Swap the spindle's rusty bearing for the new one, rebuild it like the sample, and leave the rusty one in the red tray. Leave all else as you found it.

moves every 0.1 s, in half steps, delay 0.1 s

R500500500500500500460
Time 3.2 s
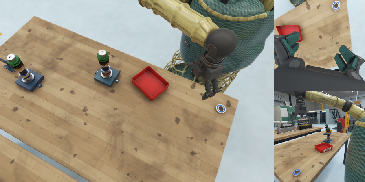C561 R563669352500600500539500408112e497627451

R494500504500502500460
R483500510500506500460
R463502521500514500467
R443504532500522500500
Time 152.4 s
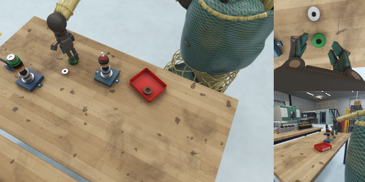C561 R411725433500600500437500577074e469638534

hold
hold
hold
hold
R501508498
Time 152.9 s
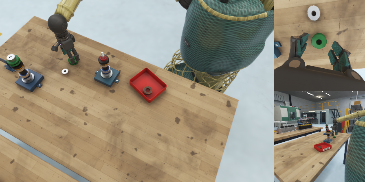C561 R411726434500600500437500577074e469639534

R501518498
R501530498
R501534498
R503532499
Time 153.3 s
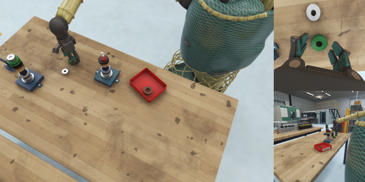C561 R411731433500600500437500577074e468640534

R502522501
R500510500
R500502500
hold
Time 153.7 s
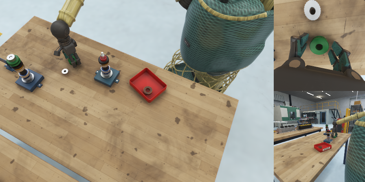C561 R411735433500600500437500577074e467642533

R502498501500500500460
R500500500500500500460
R501500498500500500460
R501500498500500500460
R500500500500500500490
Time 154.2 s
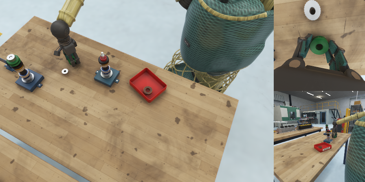C561 R411735433500600500437500577053e467642533

R500500500500500500490
R500500500500500500490
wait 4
R501486498
R501468498
R503438499
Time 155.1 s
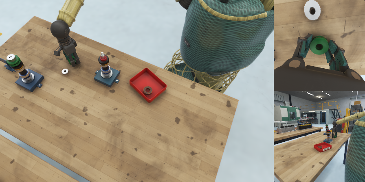C561 R411734433500600500437500577053e467642533

R503414499
R505396498
R510390493
R520392489
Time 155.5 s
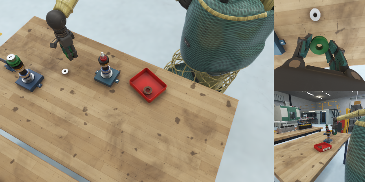C561 R411717433500600500437500577053e471635535

R529394484
R542398479
R554408471
R566420463
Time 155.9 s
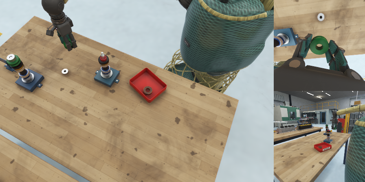C561 R418694430500600500437500577053e476625534

R578432457
R586448453
R591462451
R596476450e528462475
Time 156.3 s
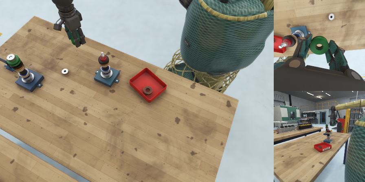C561 R434679421499600500437500577053e482616531

R596484450
R591496451
R580506456
R553518473
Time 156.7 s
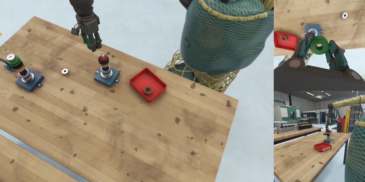C561 R454676410499600500437499577053e488608525

R525520487
R508514497
R501506498
hold
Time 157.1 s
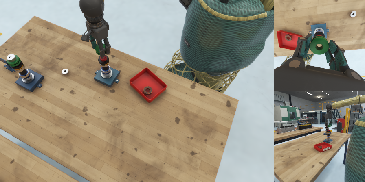C561 R462679407500600500437500577053e489607523

hold
R499512502
R499526502
R500542500
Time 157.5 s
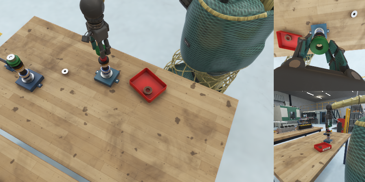C561 R462681407500600500437500577053e488608523

R500548500
R502540501
R500528500
hold
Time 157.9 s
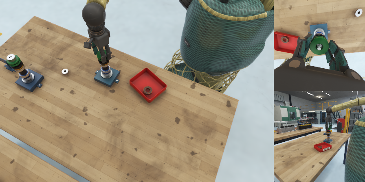C561 R462690407500600500437500577053e486610522

R500502500
hold
hold
R501502498500500500518
hold
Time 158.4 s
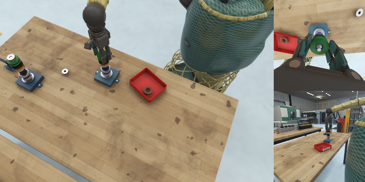C561 R462691407500600500436500577053e486611522

R500502500
hold
R500492500500498500500
R501482498500494500500
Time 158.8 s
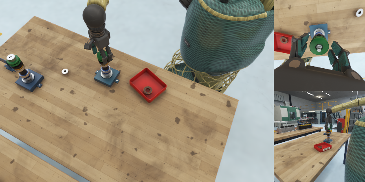C561 R462692407500600500436500577071e486611522

R501464498500488500500
R500442500500480500500
R493432501500476500500
R477436503500476500500
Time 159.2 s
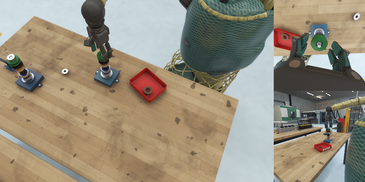C561 R462684407500600500430500571071e486610523

R449454506500474500500
R422476509500470500500
R404496510500466500500
R399510512502464501500
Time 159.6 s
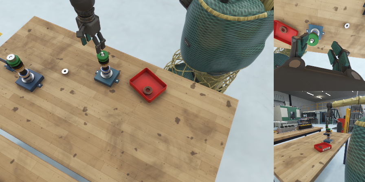C561 R452673408500600500417500555071e484612524

R399520512502464501500
R401528511500464500500
R404540510499466502500
R411550509501466503500
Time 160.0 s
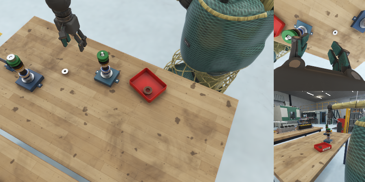C561 R429677411501600500405501531071e477623521

R420562509501464503484
R430576506499464502500
R440588507499464502500
R454594506501464503500
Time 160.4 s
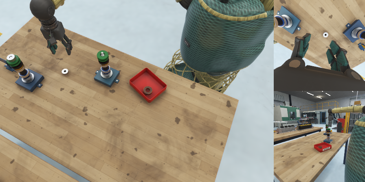C561 R412690413501600500400501504055e470634518

R466598503501466503500
R478602501499466502500
R486598503500466500500
R493588501500470500500
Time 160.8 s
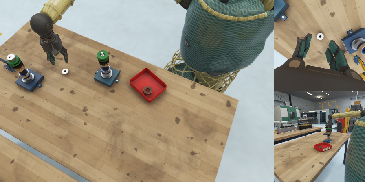C561 R403711414500600500402500478055e464646517

R498566499499478502500
R502542501499486502500
R502522501500492500500
hold
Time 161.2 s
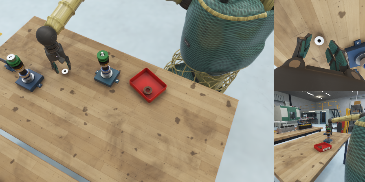C561 R402726414500600500408500461055e462654518

hold
hold
hold
hold
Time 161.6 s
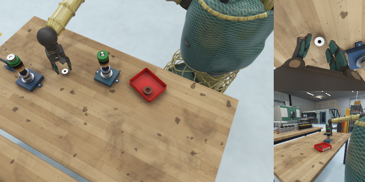C561 R402727414500600500408500460055e461654517

R501506498
R501514498
R500522500
R500528500
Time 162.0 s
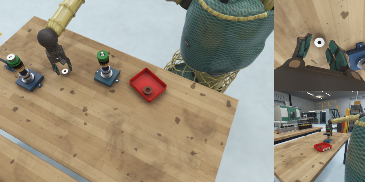C561 R402730414500600500408500460055e461655517

R500524500
R501518498
hold
hold
